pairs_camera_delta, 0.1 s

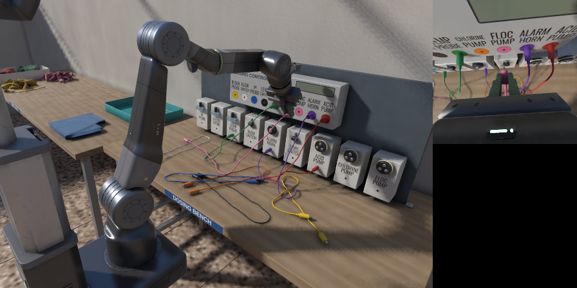R 266 -113 1065, 36 60 71, 72 31 -62, 13. Base. Camera 615, 1 -90 -43

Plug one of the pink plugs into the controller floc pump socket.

position x=+12 y=+0 z=+9 rotation rx=+0.2 ry=+0.6 rz=+0.0 grip=-13 | base forward=+0 left=+0 turn_left=+0.0
